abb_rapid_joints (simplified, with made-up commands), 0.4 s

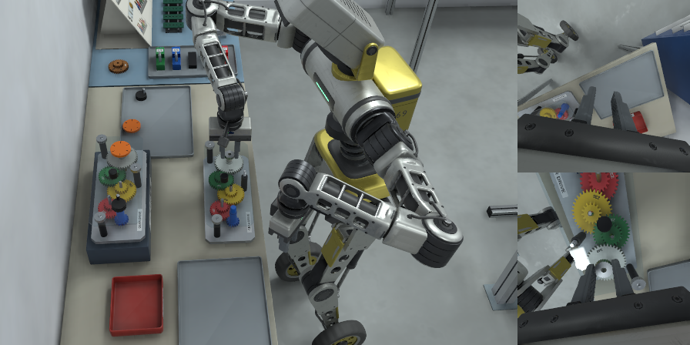R joints 95 34 -104 125 -93 79 19, 322 -89 972, 0 0 -100, 95 -31 0, 26. L joints 135 77 -116 122 -72 100 -9, 333 325 1122, 0 0 -100, 80 59 1, 26. Torso joints 466. Base. Camera 726 1016 2261, -27 -60 -76, -93 36 5
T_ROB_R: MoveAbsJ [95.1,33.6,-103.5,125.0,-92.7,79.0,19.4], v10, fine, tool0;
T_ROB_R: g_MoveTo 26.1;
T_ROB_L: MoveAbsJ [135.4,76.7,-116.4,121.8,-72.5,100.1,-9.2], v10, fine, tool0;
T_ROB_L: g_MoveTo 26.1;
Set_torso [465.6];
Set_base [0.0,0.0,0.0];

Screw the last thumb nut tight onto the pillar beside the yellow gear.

T_ROB_R: MoveAbsJ [93.5,23.0,-102.4,124.1,-93.5,79.0,20.6], v150, fine, tool0;
T_ROB_R: g_MoveTo 0.0;
T_ROB_L: MoveAbsJ [135.3,76.7,-116.4,121.9,-72.5,100.0,-9.2], v10, fine, tool0;
Set_base [-0.1,0.0,0.0];
